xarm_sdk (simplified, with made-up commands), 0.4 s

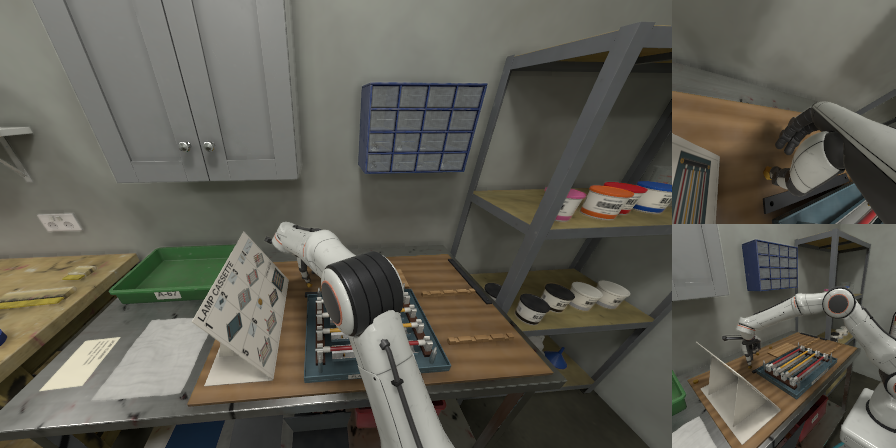R 766 188 61, 1 1 -100, 82 -58 0, 34, tips 21 39 176, 34 94 178, 9 94 178, -14 57 94, -30 55 84. Base. Head -5 28. Camera 34 150 680, 88 -7 -46, -8 -100 0
arm.set_servo_cartesian([765.6, 188.4, 61.4, 179.8, -0.7, 54.6])
arm.set_gripper_position(212)
arm.move_thumb(21.3, 38.7, 176.4)
arm.move_index(33.5, 93.9, 177.7)
arm.move_middle(8.8, 94.1, 177.5)
arm.move_ring(-13.9, 57.4, 93.5)
arm.move_little(-30.1, 55.4, 84.3)
base.move(0.0, 0.0, 0.0)
head.move(-4.7, 27.6)

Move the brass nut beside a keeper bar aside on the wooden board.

arm.set_servo_cartesian([760.9, 190.9, 52.2, 179.7, -0.7, 54.6])
arm.set_gripper_position(210)
arm.move_thumb(21.2, 39.2, 176.4)
arm.move_index(33.5, 93.5, 177.7)
arm.move_ring(-14.0, 57.5, 92.9)
arm.move_little(-29.7, 55.3, 84.3)
